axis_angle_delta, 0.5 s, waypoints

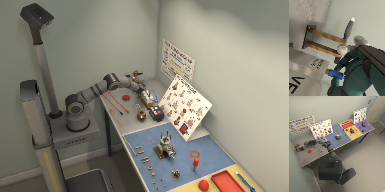R 641 285 105, 81 37 -46, -35 93 14, 5, tips 10 25 90, 16 48 91, 5 38 53. Base. Camera -25 -1198 1108, 34 75 -57, 92 -40 2

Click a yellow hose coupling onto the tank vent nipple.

position: -1.1 -0.4 0.4; gripper: 1.5; thumb: 0.4 -0.5 0.1; index: -0.2 1.2 0.0; middle: 0.0 -0.1 0.8
base: 0.0 0.0 0.0
